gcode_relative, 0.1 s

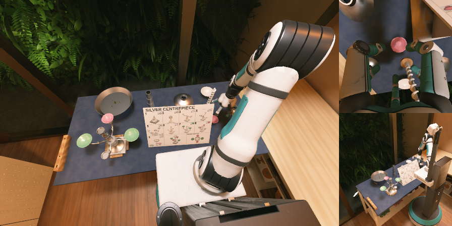R 435 -237 161, 0 0 -100, 94 33 0, 84, tips 0 -50 146, 48 -15 146, 29 41 146, -29 40 146, -48 -16 146. Base. Camera 10 175 896, 52 -7 -85, -14 -99 0

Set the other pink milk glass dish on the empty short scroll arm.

G91 G1 X-0.3 Y2.6 Z-22.3 A0.0 B0.0 C0.0 S84.0
